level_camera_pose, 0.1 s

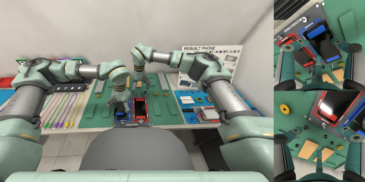R 12 450 432, 0 100 -1, -100 -1 -4, 101, tips 0 -59 147, 51 29 147, -51 29 147. L -83 458 289, -2 100 -5, -100 -3 -4, 64, tips 0 45 147, 31 -21 146, -31 -21 146. Base. Head 0 48. Camera 518, 0 75 67, 100 0 0
R503612358500600499400499496101t500500500i500500500m500500500 L479614322498600495400497496064t500500500i500500500m500500500 B500500500 E500500

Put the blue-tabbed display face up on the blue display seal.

R500612373499600500400499496102i501500500 L483617322498600495400497496049t500490498i495507499m505507498
